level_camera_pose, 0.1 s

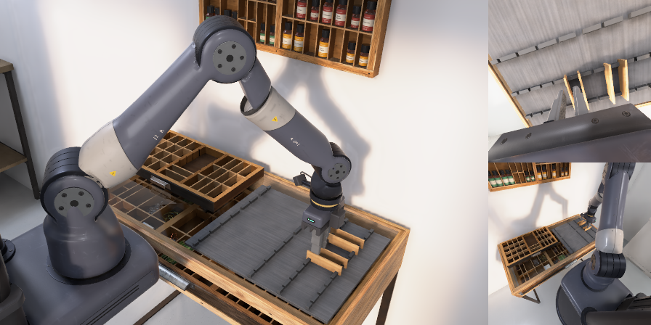R 192 719 843, 0 100 0, 60 0 80, 17. Base. Camera 780, 1 51 86, 100 -3 0
R548680461500600500560500580017 B500500500

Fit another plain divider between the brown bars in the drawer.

R551680458501600500560500580017
